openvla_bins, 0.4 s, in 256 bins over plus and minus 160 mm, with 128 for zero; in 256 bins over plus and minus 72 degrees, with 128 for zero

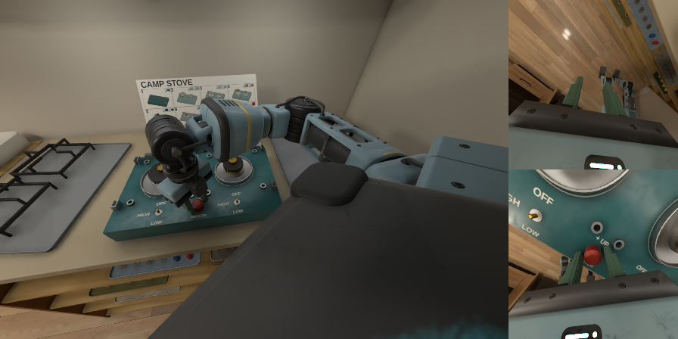R -152 92 454, 0 70 72, 52 -61 60, 39. L -424 266 92, 0 70 72, 71 -51 49, 38. Base. Head -46 46. Camera 472, 0 -69 -72

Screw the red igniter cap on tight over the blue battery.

128 128 128 128 110 111 39 128 128 128 128 128 128 88 128 128 128 128 128
